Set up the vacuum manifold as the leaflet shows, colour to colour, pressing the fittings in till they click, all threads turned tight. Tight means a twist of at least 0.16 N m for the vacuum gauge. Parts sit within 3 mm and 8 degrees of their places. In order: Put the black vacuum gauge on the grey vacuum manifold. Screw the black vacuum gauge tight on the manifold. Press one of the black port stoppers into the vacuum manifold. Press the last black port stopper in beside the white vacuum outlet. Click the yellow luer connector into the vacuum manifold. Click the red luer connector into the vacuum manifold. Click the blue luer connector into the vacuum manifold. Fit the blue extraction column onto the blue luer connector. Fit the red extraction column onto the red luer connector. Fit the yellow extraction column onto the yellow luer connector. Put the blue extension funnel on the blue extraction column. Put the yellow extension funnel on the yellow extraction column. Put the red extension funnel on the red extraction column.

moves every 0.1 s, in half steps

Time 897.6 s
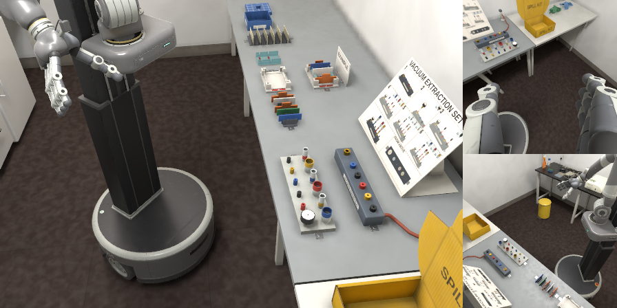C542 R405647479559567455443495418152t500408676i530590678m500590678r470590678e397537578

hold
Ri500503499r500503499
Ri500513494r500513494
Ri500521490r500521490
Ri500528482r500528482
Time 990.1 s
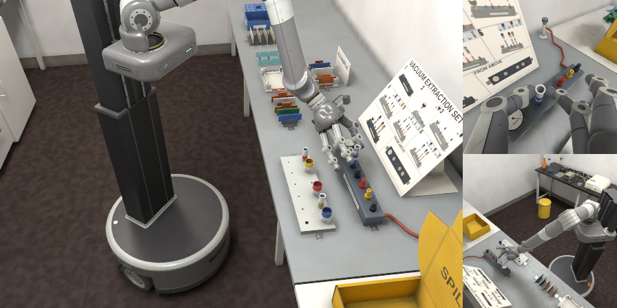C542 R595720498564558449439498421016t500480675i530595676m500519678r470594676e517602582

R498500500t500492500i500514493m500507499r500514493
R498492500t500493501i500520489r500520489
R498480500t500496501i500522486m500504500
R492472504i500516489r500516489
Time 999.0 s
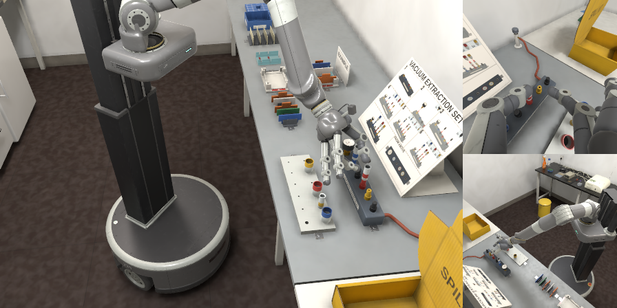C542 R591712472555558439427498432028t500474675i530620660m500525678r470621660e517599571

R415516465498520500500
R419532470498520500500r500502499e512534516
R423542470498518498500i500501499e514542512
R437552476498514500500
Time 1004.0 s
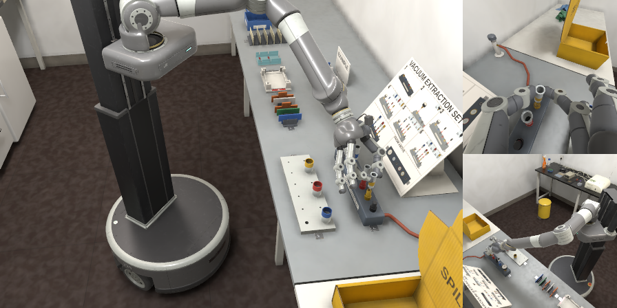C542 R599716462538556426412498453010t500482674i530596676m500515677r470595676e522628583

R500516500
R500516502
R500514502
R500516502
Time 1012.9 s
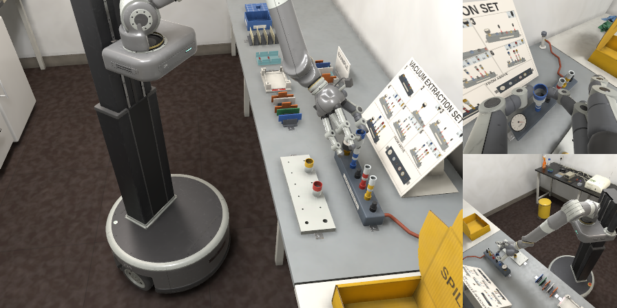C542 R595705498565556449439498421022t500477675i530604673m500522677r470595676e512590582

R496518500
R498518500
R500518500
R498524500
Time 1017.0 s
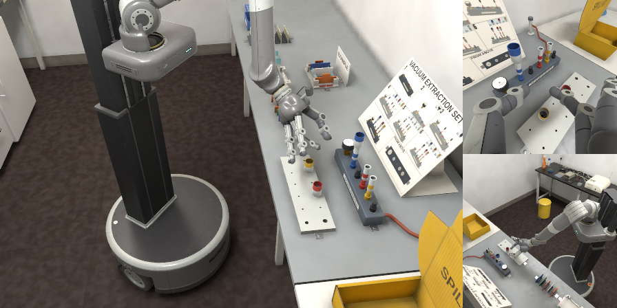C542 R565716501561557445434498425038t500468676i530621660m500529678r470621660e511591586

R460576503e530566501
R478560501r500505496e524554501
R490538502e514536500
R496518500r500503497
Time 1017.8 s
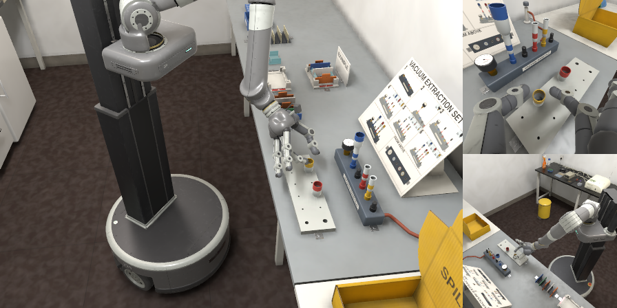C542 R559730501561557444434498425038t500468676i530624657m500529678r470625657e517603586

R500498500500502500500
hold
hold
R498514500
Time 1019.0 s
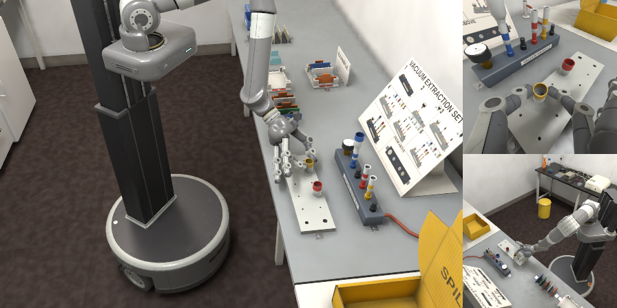C542 R559737501560557444433498426025t500475676i530624657m500524678r470625657e519610585

R500498500t500519492i500492506m500471488r500493506
R500488500i500492506r500492506
R500476498i500492506r500492506e494478502
R506462492i500492505r500492506e490464500
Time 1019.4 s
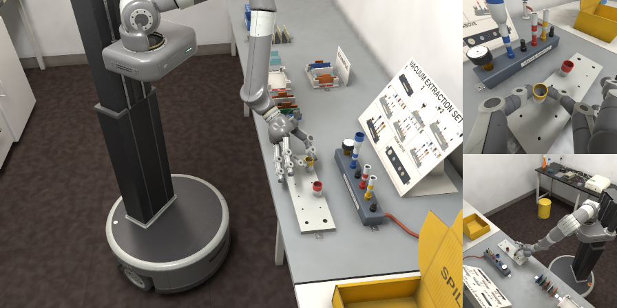C542 R559735501560557444433498426022t500477675i530614665m500522677r470614665e518608586

R514448484i500492505r500492505e486452494
R533436469502502500500i500492505r500492505e483444481
R549432451i500493504r500492505e483444473
R560434442500504502500i500493504r500492505e485454468
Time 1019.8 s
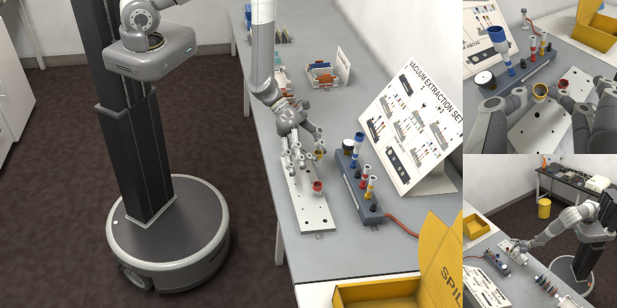C542 R566722494560557444432498426022t500477675i530605671m500522677r470605671e515597582

R562436438i500492504r500493504e487460466
R564440438500504500500e491472464
R564444436i500494503e495482464
R566446434500504500500
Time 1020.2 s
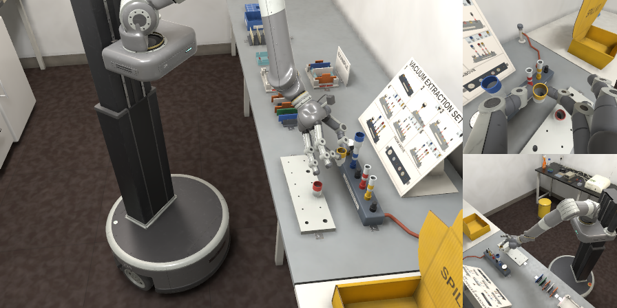C542 R580708480558557442430498428022t500477675i530597675m500522677r470599675e513590574

R566450432500504500500
R564458436500504498500
R560468440500504500500
R543486457
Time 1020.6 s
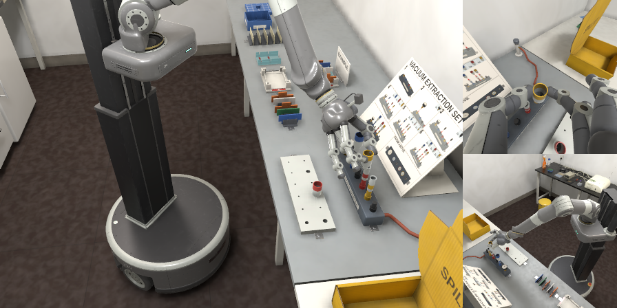C542 R594699466556558440428498431022t500477675i530595676m500522677r470599675e513591565

R525500479
R510504492
R504502496
hold
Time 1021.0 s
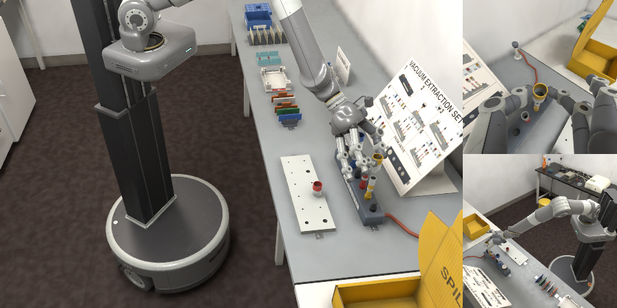C542 R598699463555558440428498431022t500477675i530595676m500522677r470599675e514593562

R498502500500500498500
R498500500
hold
hold
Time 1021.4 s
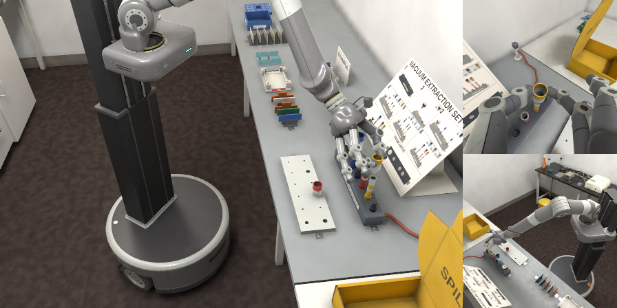C542 R598699462556557440428498431022t500477675i530595676m500522677r470599675e514593562

hold
R502510502t500527488i500501500m500460480
R504520502t500532484m500454473r500499500
R504522502t500533484i500500501m500453473
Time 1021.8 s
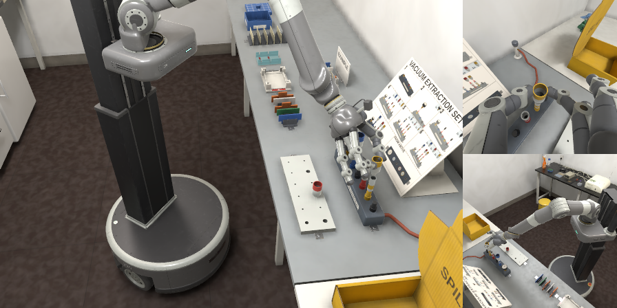C542 R598702463556557440428498431021t500477675i530596676m500521677r470598675e515595562

R502518500r500498500
R498516500i500498501m500453472r500497501
R498514500
R502514500
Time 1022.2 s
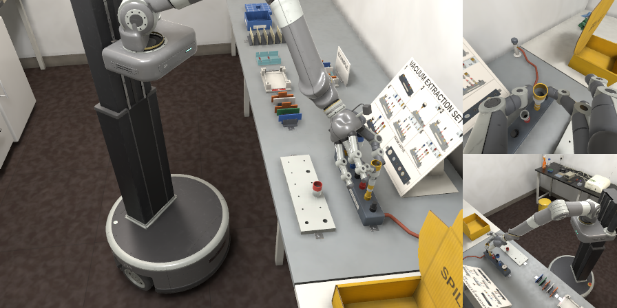C542 R598706463556557440428498431021t500478675i530594677m500522677r470595676e516598561

R502516500
R500518502e508520510
R500518502e508520510
R498522502e506516504
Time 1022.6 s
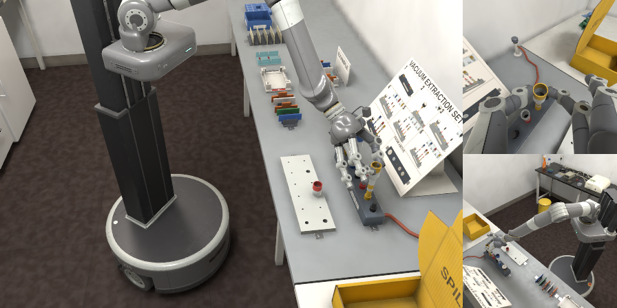C542 R599708463556557440428498431021t500478675i530594677m500522677r470595676e518601563

R498528500e506518500
R498528500e504514498
Re504512496
hold
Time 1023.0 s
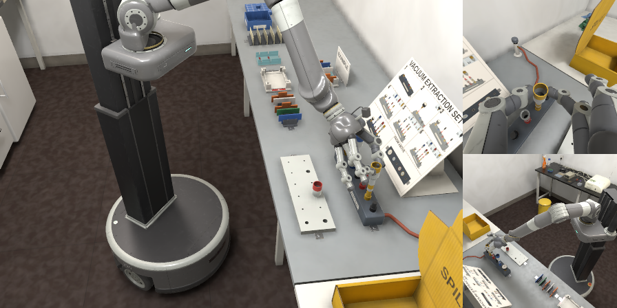C542 R599708463557556439428498431021t500478675i530594677m500522677r470595676e518602563

hold
R498530500
R498532500
R498534500
R498534500
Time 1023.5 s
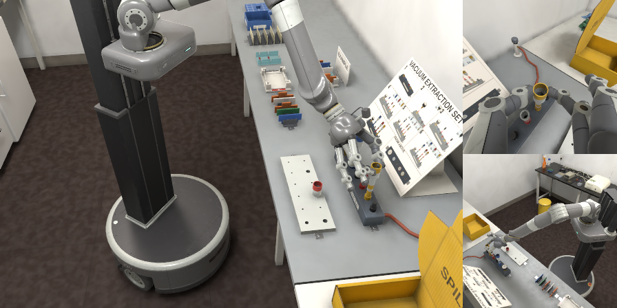C542 R599708463557556439428498431021t500478675i530594677m500522677r470595676e518603563

hold
hold
R498520500
R498506500
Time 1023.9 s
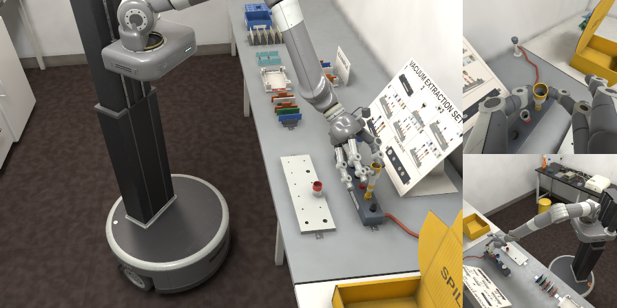C542 R599708463556556440428498431021t500478675i530594677m500522677r470595676e518602563

R500500500
R498496500
R498496500
hold
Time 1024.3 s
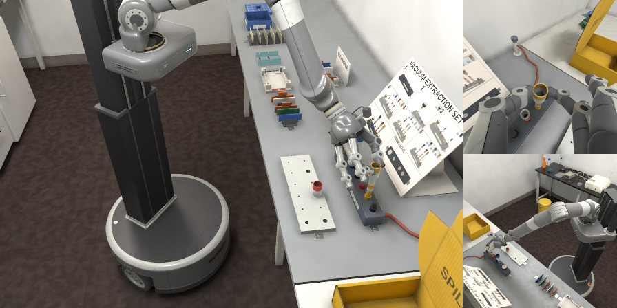C542 R599708463556557440428498431021t500478675i530594677m500522677r470595676e517600563

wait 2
R500500500t500517493m500473489
R500502500t500501500m500499500
Rt500498500m500501500
Rt500497500m500502500
Rt500497500m500502500
R500500500t500495500i500509496m500504500r500509496
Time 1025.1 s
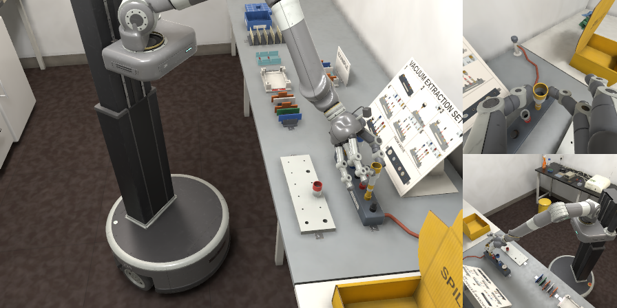C542 R599708463556557440428498431027t500475675i530594677m500525678r470595676e517601562

R500490500t500494500i500517491m500505500r500517491
R496478500i500517490m500504500r500517491
R486468504500502500500i500515490m500502500r500516489
R470466509t500498501i500513490r500514490
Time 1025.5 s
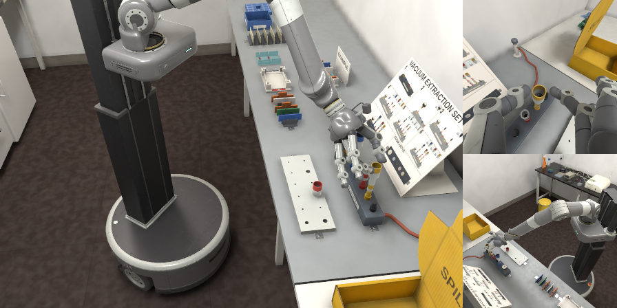C542 R597704463555557440427498431037t500469675i530611667m500529678r470612667e516597563

R441484520500502500500i500512490r500511491
R415512527500504500500i500509493r500508493
R407536529498504500500e497494532
R413550527498504500500i500503498e507514530
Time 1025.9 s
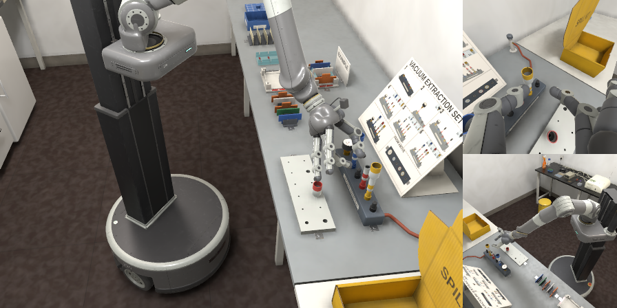C542 R581705468554557438426498433038t500468676i530624657m500529678r470623658e513591568

R419564526500504500500e513530520
R427572522500504500500
R439580518r500501500
R458578513500502500500
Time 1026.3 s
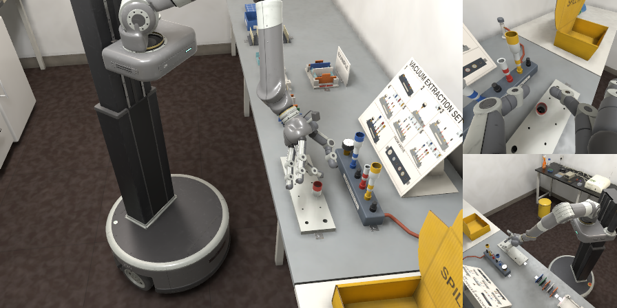C542 R565720474553557437424498435038t500468676i530625657m500529678r470624657e517599571

R476562507
R490540502e512538504
R498518502e506522508
Re502506504
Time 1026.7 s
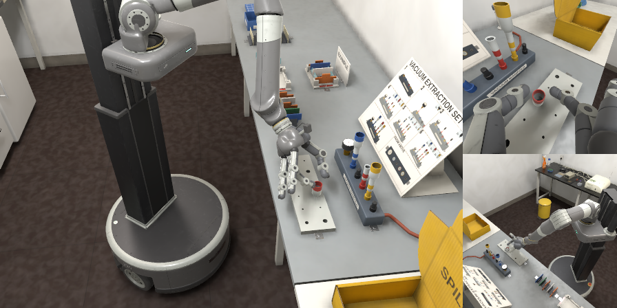C542 R562730475553557436424498435038t500468676i530625657m500529678r470625657e520607571

R500500500
hold
hold
hold
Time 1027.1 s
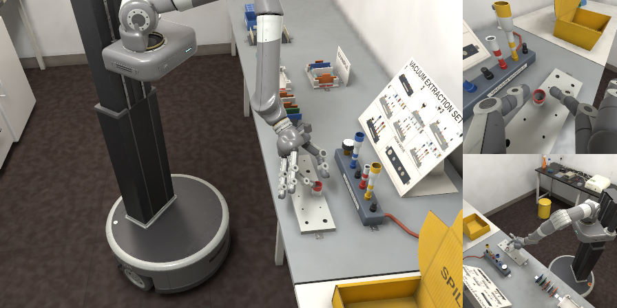C542 R562730475552557436424498435038t500468676i530625657m500529678r470625657e520607571

R500512500
R498526498
R498532498
R500528500t500505500m500496500
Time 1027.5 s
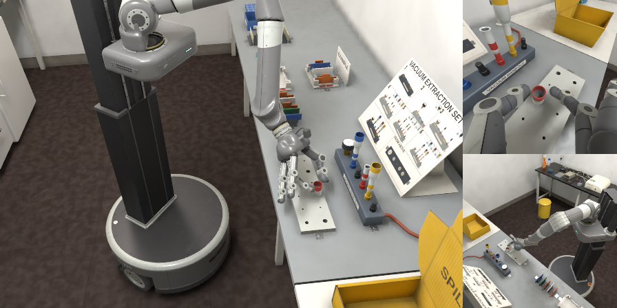C542 R561735474552557436424498435038t500468676i530625657m500529678r470625657e521611570

R500518502t500512500m500488500
R500510502t500512500
Rt500503499m500496499
Rt500508497i500497503m500488495r500497503
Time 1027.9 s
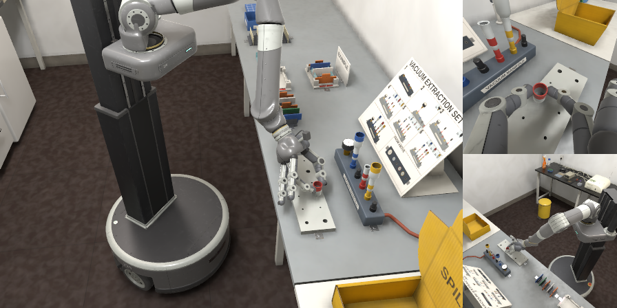C542 R562737475553556436424498435025t500475676i530625657m500523678r470625657e521614570

Rt500514494i500493506m500477490r500493506
R500500498t500519492i500491508m500472488r500493506
R500490500i500492507m500474489r500492506
R500478500t500519493i500492506m500473489r500492506
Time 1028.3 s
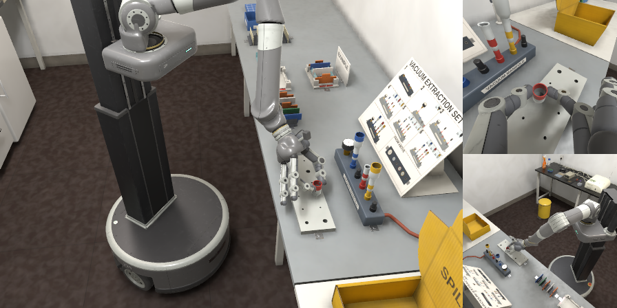C542 R562736474552557436424498435022t500476675i530616664m500522677r470616664e521613570

R504462500i500492506r500492506
R514448500i500494504r500492505e488456512
R534434499r500492505e485452522
R552424500r500492505e481446517
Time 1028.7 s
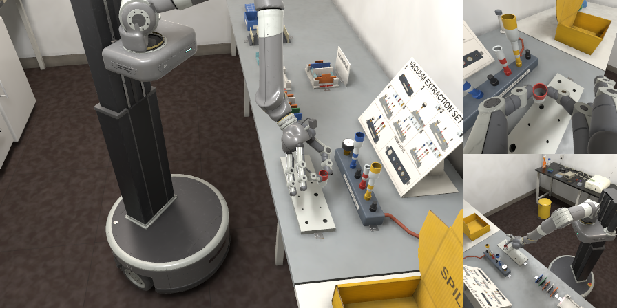C542 R567723474553556436424498435022t500476675i530608670m500522677r470607670e519604572

R564420500i500497502r500492505
R568424498i500495503r500493504
R574428498
R578432500498498500500
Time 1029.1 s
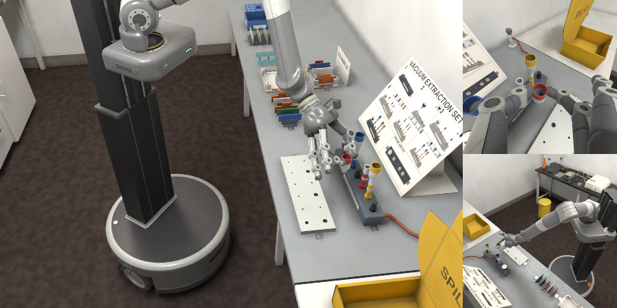C542 R583707474553557436424498435022t500476675i530604673m500522677r470600675e515594575

R578440500
R572454500500498500500i500498501r500498501
R552476500
R528496499
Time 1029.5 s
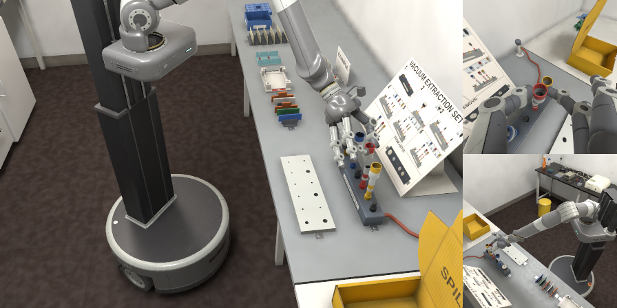C542 R596699474553557437425497434022t500476675i530602673m500522677r470598675e514593576

R512504500i500498501
R506502500
hold
hold
hold
